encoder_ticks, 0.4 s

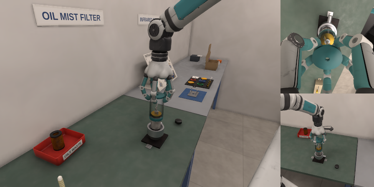R joints -5 13 110 0 57 -150, 536 40 210, 0 0 -100, -90 43 0, 52, tips 0 -34 146, 33 -11 146, 20 28 146, -20 27 145, -32 -10 146. Torso joints 647. Base. Camera 152 486 483, 67 -62 -40, -67 -74 1
1996,2195,3301,2052,2696,339,52,0,-34,146,33,-11,146,20,28,146,-20,27,145,-32,-10,146,647,0,0,2048

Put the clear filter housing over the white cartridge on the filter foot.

1996,2227,3325,2052,2640,339,37,0,-19,140,12,-4,137,7,10,137,-7,10,137,-12,-4,137,647,0,0,2048
